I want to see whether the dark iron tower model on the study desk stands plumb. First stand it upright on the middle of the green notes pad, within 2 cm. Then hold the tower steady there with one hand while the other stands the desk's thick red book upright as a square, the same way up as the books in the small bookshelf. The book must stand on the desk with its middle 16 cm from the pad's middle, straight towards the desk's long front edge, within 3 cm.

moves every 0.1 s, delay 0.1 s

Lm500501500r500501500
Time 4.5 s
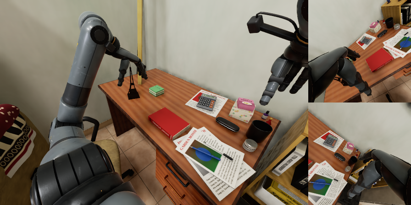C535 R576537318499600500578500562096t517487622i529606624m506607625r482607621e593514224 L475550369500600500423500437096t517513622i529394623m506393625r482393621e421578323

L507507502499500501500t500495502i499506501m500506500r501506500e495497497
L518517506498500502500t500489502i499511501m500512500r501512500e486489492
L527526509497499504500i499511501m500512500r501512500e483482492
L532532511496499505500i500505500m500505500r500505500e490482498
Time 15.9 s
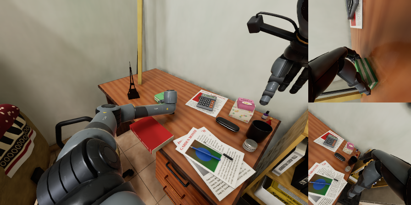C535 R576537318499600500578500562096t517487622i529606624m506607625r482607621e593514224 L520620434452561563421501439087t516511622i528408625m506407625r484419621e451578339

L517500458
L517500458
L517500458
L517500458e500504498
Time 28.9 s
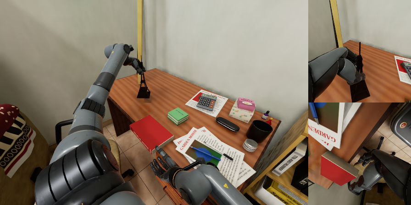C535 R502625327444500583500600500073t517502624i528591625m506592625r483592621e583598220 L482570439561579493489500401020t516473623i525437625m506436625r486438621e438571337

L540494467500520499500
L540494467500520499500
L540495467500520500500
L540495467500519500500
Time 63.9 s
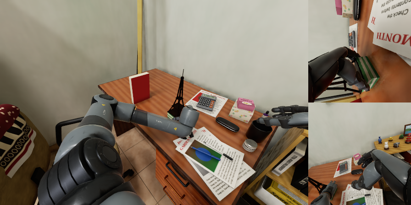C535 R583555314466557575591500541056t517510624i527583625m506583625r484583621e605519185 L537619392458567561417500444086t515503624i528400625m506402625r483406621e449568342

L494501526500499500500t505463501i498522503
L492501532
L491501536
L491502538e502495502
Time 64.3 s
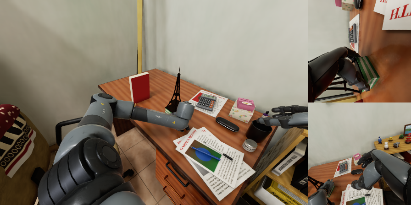C535 R583555314466557575591500541056t517510624i527583625m506583625r484583621e605519185 L534619405457567561418499443086t516503624i528400625m506402625r483406621e449567342

L491502538501499499500
L491502538
L491502538
L491502538500500500500
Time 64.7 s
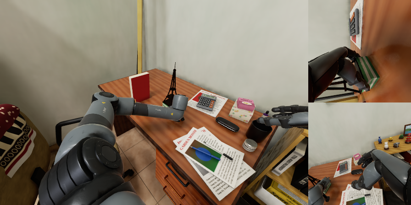C535 R583555314466557575591500541056t517510624i527583625m506583625r484583621e605519185 L530619422457567560419500442086t516503624i528400625m506402625r483406621e451566343

L491502537
L491502537501499499500
L489502538
L488503537
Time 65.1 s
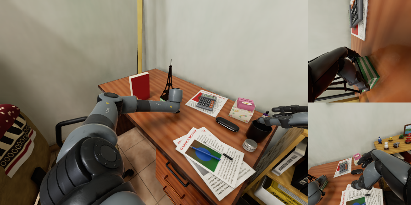C535 R583555314466557575591500541056t517510624i527583625m506583625r484583621e605519185 L526619438456567560420500441086t516503624i528400625m506402625r483406621e456568344

L485503536500500500500
L482503534
L480503534501499500500
L479503533
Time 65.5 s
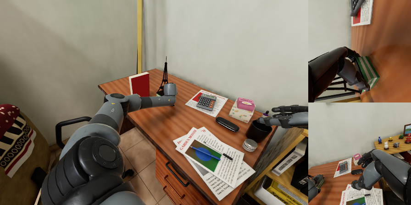C535 R583555314466557575591500541056t517510624i527583625m506583625r484583621e605519185 L518619452455567559420499440086t516503624i528400625m506402625r483406621e462569345

L479503532
L480503529
L483503526
L487503521500499500500t505464501i498521503m499514500
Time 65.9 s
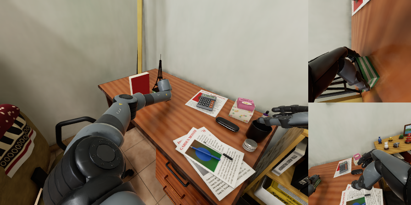C535 R583555314466557575591500541056t517510624i527583625m506583625r484583621e605519185 L510619464455567559420499439086t516503624i528400625m506402625r483406621e472570345

L490502516
L495502509
hold
L499502500501500499500
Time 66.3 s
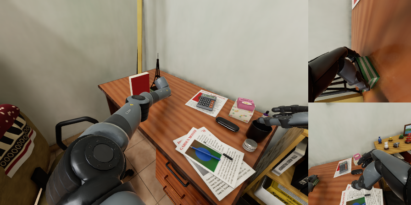C535 R583555314466557575591500541056t517510624i527583625m506583625r484583621e605519185 L507619468454567558421499439086t517503624i528400625m506402625r483406621e481570343

hold
hold
L500500500500500500500
hold
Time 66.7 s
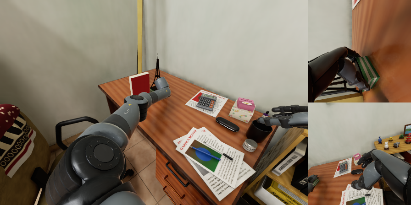C535 R583555314466557575591500541056t517510624i527583625m506583625r484583621e605519185 L507618468454567558421500438086t517503624i528400625m506402625r483406621e479570344

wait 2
Lt504470502i499518503m499512500
Lt501488502i499508502m500505500
Lt500501500i500500501m500499500
Li500499500r500499500
Lt501500500i500499500m500498500r500497500
Lt501500500m500498500r500496500
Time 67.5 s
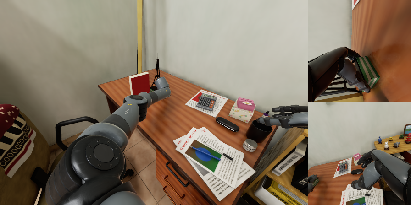C535 R583555314466557575591500541056t517510624i527583625m506583625r484583621e605519185 L507619468454567558421500439092t516507624i529396624m506400625r483406621e479570343

Lt501502499i500499499m500495500r499494500
Lt501507498i501495498m500492499r499490499
Lt501509497i501495497r499491499
Li501494497r499492499
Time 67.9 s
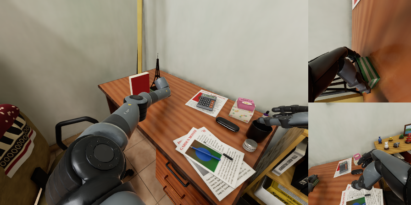C535 R583555314466557575591500541056t517510624i527583625m506583625r484583621e605519185 L507619468454567559421500439096t517511622i529394623m506394625r482396621e479570343

L500500500t500502499i500498499
hold
hold
L502497497
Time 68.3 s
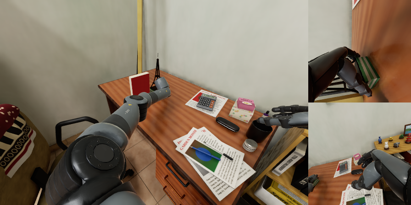C535 R583555314466557575591500541056t517510624i527583625m506583625r484583621e605519185 L507619468454567559421500439096t517515621i529393623m506391624r482391620e479570343

L506493492i500498498
L509487488i500498499
L511483484
L515479479
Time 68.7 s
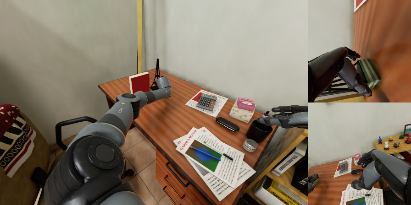C535 R583555314466557575591500541056t517510624i527583625m506583625r484583621e605519185 L511614463454567559421500439096t517515621i529395624m506391624r482391620e469568345

L519477474
L521476471
L523476470
L522478473
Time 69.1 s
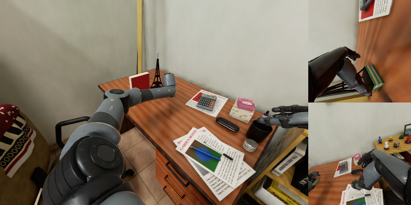C535 R583555314466557575591500541056t517510624i527583625m506583625r484583621e605519185 L520603451455567559421500439096t517515621i529395624m506391624r482391620e461563345

L518482477
L511488486
L504496495
hold
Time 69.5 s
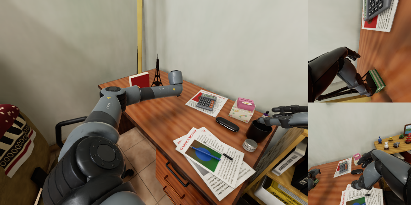C535 R583555314466557575591500541056t517510624i527583625m506583625r484583621e605519185 L525598445454567559421500439096t517515621i529395624m506391624r482391620e459562345

hold
hold
hold
hold
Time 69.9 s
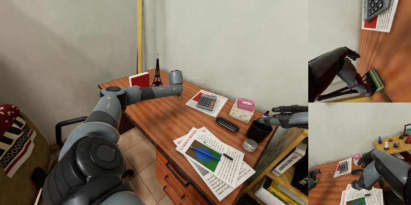C535 R583555314466557575591500541056t517510624i527583625m506583625r484583621e605519185 L525598445454567559421500439096t517515621i529395624m506391624r482391620e459562345

hold
hold
hold
hold
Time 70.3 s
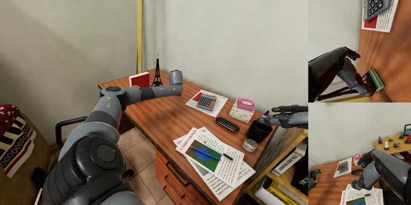C535 R583555314466557575591500541056t517510624i527583625m506583625r484583621e605519185 L525598445454567559421500439096t517515621i529395624m506391624r482391620e460562345

hold
hold
hold
hold
L500499500
hold
hold
hold
Li500497499
done
